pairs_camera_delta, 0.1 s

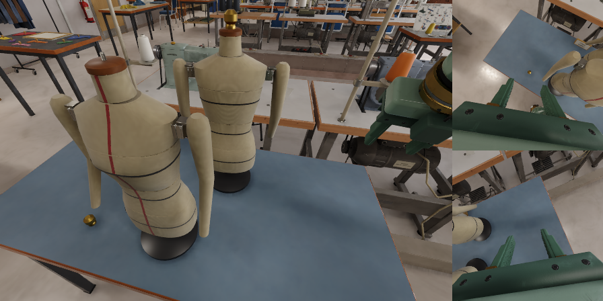R 290 -15 350, 15 44 89, 92 27 -29, 54. L -370 -43 223, -17 34 92, 98 2 17, 56. Base. Head -2 41. Camera 559, 0 -75 -66

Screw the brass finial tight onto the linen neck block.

R: position x=+0 y=+0 z=+0 rotation rx=+0.0 ry=+0.1 rz=+0.0 | L: position x=-35 y=+31 z=+32 rotation rx=-2.0 ry=-3.8 rz=-4.0
